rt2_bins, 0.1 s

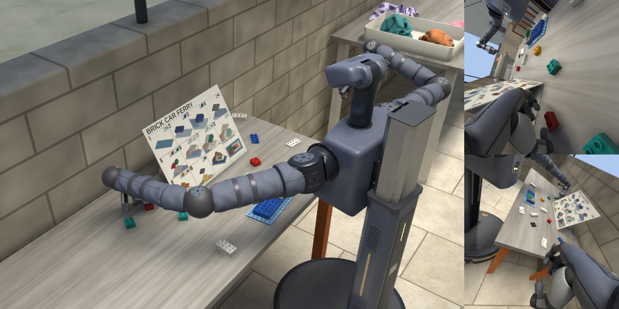R 359 -420 164, 0 0 -100, 18 98 0, 21, tips 17 22 106, 17 72 108, 7 44 74, -10 40 66, -21 39 60. L 527 500 30, 36 -18 -91, 41 91 -2, 22, tips 17 -21 106, 17 -73 108, 6 -43 74, -10 -40 66, -21 -39 59. Base. Camera -654 1222 1177, 59 -57 -57, -69 -72 0

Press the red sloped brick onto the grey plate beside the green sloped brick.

0 128 128 128 128 128 128 200 128 128 128 128 128 128 128 128 128 128 128 128 128 128 128 130 127 124 128 128 128 197 128 128 128 128 128 128 128 128 128 128 128 128 128 128 128 128 128 128
